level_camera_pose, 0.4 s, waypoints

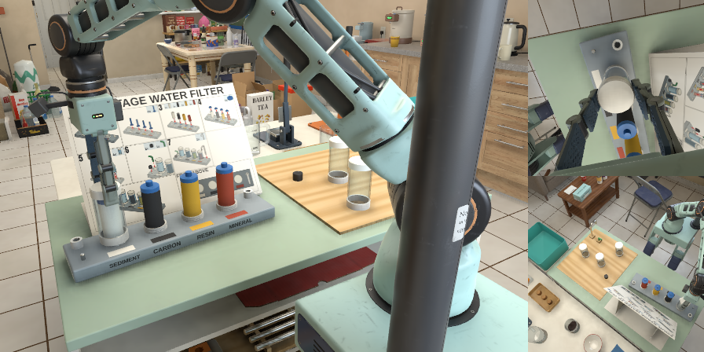R -311 336 741, 0 100 0, -56 0 83, 54. Base. Camera 483, -1 39 92, 100 2 0
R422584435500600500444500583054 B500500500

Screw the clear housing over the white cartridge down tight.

R422584435500600500480500598045
